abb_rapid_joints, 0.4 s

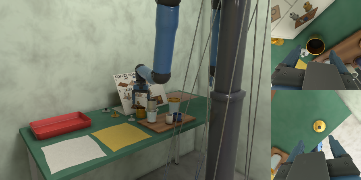R joints 60 -9 117 0 -107 -21, 229 -468 178, 1 0 -100, -63 -78 0, 76. L joints -21 4 89 0 -93 -30, 439 82 102, 0 0 -100, -77 -64 0, 88. Torso joints 842. Base. Camera -635 949 552, 77 -59 -26, -61 -79 -1
T_ROB_R: MoveAbsJ [59.7,-9.3,116.6,0.4,-107.0,-20.8], vmax, fine, tool0;
T_ROB_R: g_MoveTo 76.1;
T_ROB_L: MoveAbsJ [-20.5,4.3,88.5,-0.2,-92.6,-29.8], vmax, fine, tool0;
T_ROB_L: g_MoveTo 87.7;
Set_torso [842.1];
Set_base [0.0,0.0,0.0];

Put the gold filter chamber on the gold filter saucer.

T_ROB_R: MoveAbsJ [63.0,-8.5,115.9,-0.1,-107.3,-22.7], vmax, fine, tool0;
T_ROB_L: MoveAbsJ [-20.3,4.2,88.6,0.0,-92.5,-30.0], vmax, fine, tool0;
Set_base [0.0,-0.1,0.0];
